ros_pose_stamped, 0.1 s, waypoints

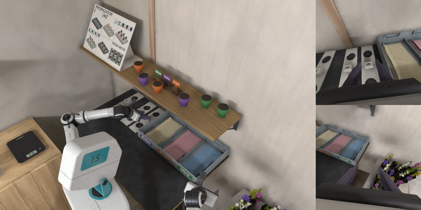R 483 -251 1058, 65 28 -71, 38 -92 0, 77. L 575 419 946, 75 11 -65, 14 -99 0, 54. Base. Camera -77 -660 2153, 43 61 -66, 82 -57 -1
right_pose: {position: {x: 0.4831, y: -0.2510, z: 1.0582}, orientation: {x: -0.906, y: -0.180, z: -0.376, w: 0.077}}
right_gripper: {position: 0.0767}
left_pose: {position: {x: 0.5750, y: 0.4193, z: 0.9460}, orientation: {x: -0.906, y: -0.064, z: -0.418, w: 0.029}}
left_gripper: {position: 0.0535}
base: {forward: 0.0000, left: 0.0000, turn_left: 0.000}

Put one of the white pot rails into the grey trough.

right_pose: {position: {x: 0.4838, y: -0.2507, z: 1.0582}, orientation: {x: -0.906, y: -0.180, z: -0.376, w: 0.077}}
left_pose: {position: {x: 0.5800, y: 0.4219, z: 0.9392}, orientation: {x: -0.905, y: -0.064, z: -0.419, w: 0.030}}
base: {forward: -0.0004, left: 0.0000, turn_left: 0.000}
